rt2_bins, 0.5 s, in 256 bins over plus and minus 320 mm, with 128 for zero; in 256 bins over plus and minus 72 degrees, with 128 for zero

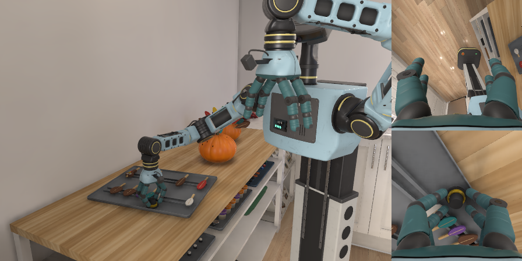R 495 -334 32, 1 0 -100, 100 6 1, 32, tips 19 -24 131, 19 24 131, -19 24 131, -19 -25 131. L 450 239 457, 0 0 -100, 0 -100 0, 112, tips 19 66 131, 19 -66 131, -19 -66 131, -19 66 131. Base. Camera 907 668 587, -51 -82 -25, -85 53 -1

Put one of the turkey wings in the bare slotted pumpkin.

0 133 96 139 129 130 81 131 128 124 128 128 133 128 128 132 128 128 124 128 128 128 128 128 128 128 0 128 128 128 128 128 128 128 128 128 128 128 128 128 128 128
